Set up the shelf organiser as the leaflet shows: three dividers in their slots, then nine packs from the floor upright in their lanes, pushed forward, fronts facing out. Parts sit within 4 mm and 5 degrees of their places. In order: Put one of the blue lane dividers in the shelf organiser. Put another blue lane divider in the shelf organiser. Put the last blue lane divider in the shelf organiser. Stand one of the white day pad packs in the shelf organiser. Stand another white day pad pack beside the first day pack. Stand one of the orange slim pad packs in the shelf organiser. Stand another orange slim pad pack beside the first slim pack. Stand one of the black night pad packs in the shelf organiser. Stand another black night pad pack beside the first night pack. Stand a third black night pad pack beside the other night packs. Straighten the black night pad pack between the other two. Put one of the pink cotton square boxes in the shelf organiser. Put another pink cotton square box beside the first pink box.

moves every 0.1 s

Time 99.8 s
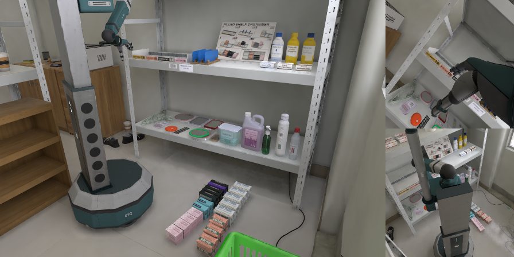C523 R389553704512588545531453583096t515488623i521606624m504606625e397457715

hold
B501500503
B504500511
B508500523
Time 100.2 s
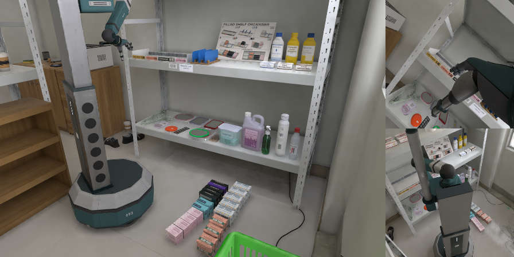C523 R388553705511588546530453583096t515488623i521606624m504606625e396457716

B513500535
B516501546
B520501555
R499500500 B523501563
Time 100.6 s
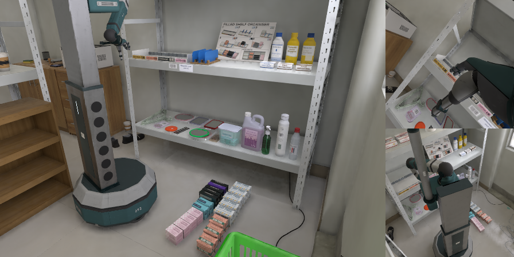C523 R382553713504588547517453587096t515488623i521606624m504606625e389457724

B525502569
B527502575
B528502577
B529502579
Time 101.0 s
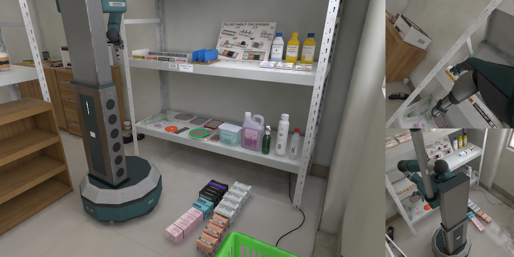C523 R370553724494588546497453588096t515488623i521606624m504606625e376457736

B529502580
B528502577
B526502574
B525502569
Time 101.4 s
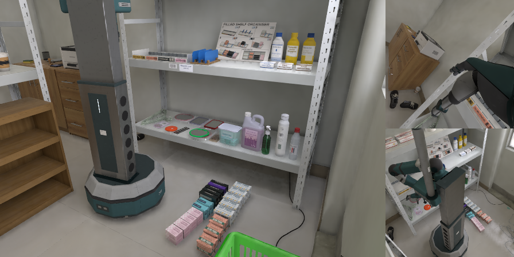C523 R357553733483588544477453586096t515488623i521606624m504606625e359457745

B523502562
B520501553
B516501543
B512501534
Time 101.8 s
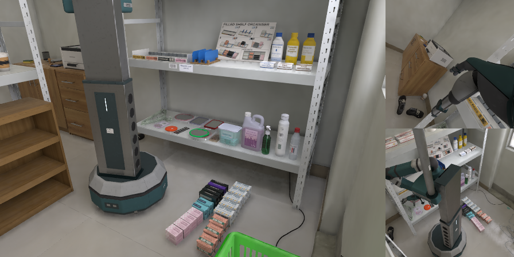C523 R347553736477588541465453581096t515488623i521606624m504606625e346457750

B508501523
B504501511
R501500500 B500501507
B498501512
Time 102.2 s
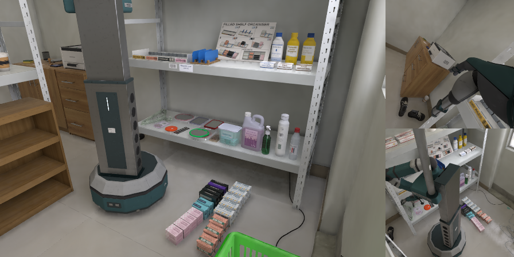C523 R344553737476588540462453580096t515488623i521606624m504606625e342457750

B497501524
B495500536
R499500500 B494500547
B493500557
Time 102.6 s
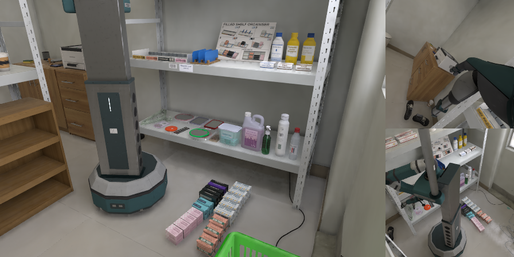C523 R336553730471588537453453575096t515488623i521606624m504606625e334457744

B492500565
B491500571
B490500576
B489500579
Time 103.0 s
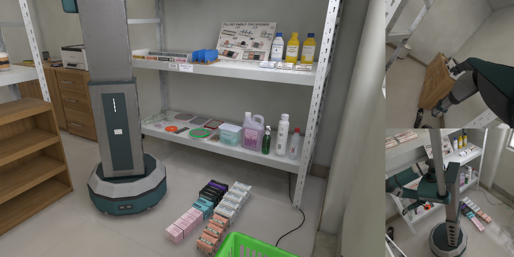C523 R322553716464588530439453564096t515488623i521606624m504606625e318457730

B489500582
R500499499 B490500582
B490500580
R500500500 B490500577
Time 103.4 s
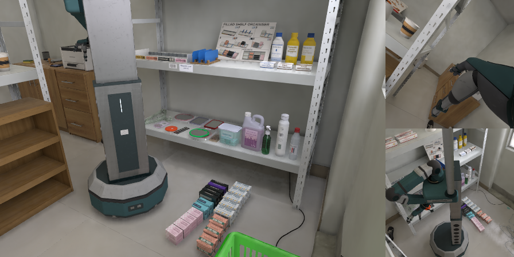C523 R311553696458588521425453548096t515488623i521606624m504606625e303457709

R500500500500500500500 B491500571
B492500564
B492500555
B493500545
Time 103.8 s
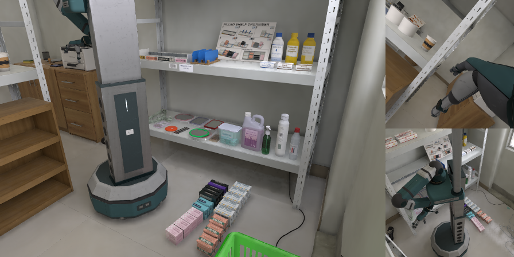C523 R305553680455588513418454534096t515488623i521606624m504606625e295457691

R501500500 B495500534
B497501523
B499501510
R500500502
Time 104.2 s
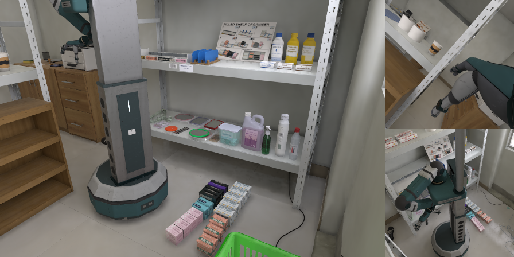C523 R304553675454588510416453529096t515488623i521606624m504606625e293457683

hold
hold
hold
hold
